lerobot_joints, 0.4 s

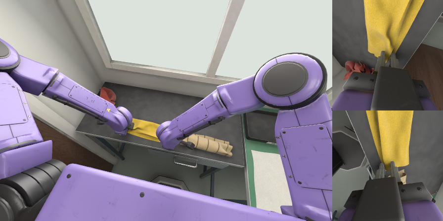R joints 115 -12 46 112 -85 -51 47, 351 41 828, 26 0 -97, 97 -1 26, 18. L joints 124 41 17 134 -110 -60 25, 369 282 829, 24 22 -95, -97 1 -24, 16. Torso joints 777. Base. Head 12 58. Camera 118 15 1478, 52 11 -85, 21 -98 0
{"right_j1.pos": 115.1, "right_j2.pos": -11.9, "right_j3.pos": 46.1, "right_j4.pos": 111.8, "right_j5.pos": -85.1, "right_j6.pos": -51.3, "right_j7.pos": 47.4, "right_grip.pos": 19, "left_j1.pos": 124.4, "left_j2.pos": 41.3, "left_j3.pos": 16.5, "left_j4.pos": 134.3, "left_j5.pos": -109.8, "left_j6.pos": -60.2, "left_j7.pos": 25.0, "left_grip.pos": 17, "t1.pos": 776.7, "forward.pos": 0.0, "left.pos": 0.0, "turn_left.pos": 0.0, "pan.pos": 12.1, "tilt.pos": 58.1}

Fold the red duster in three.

{"right_j1.pos": 118.0, "right_j2.pos": -5.9, "right_j3.pos": 50.5, "right_j4.pos": 112.6, "right_j5.pos": -72.5, "right_j6.pos": -53.4, "right_j7.pos": 35.2, "right_grip.pos": 19, "left_j1.pos": 135.6, "left_j2.pos": 42.9, "left_j3.pos": 13.7, "left_j4.pos": 134.9, "left_j5.pos": -93.2, "left_j6.pos": -55.4, "left_j7.pos": 6.9, "left_grip.pos": 17, "t1.pos": 776.7, "forward.pos": 0.0, "left.pos": 0.0, "turn_left.pos": 0.0, "pan.pos": 12.0, "tilt.pos": 58.0}
